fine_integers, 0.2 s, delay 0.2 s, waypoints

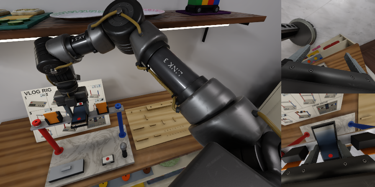R 592 -83 262, -1 0 -100, -37 -93 0, 57. L 355 411 295, 0 0 -100, 89 46 0, 110. Base. Head -38 38. Camera 118 -53 679, 61 -49 -62, -62 -78 0
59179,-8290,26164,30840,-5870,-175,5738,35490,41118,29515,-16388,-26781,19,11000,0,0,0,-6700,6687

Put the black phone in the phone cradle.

59250,-8334,27192,30833,-5863,610,5149,35436,41135,29551,-16391,-26785,13,11000,-2,1,-1,-6749,6702
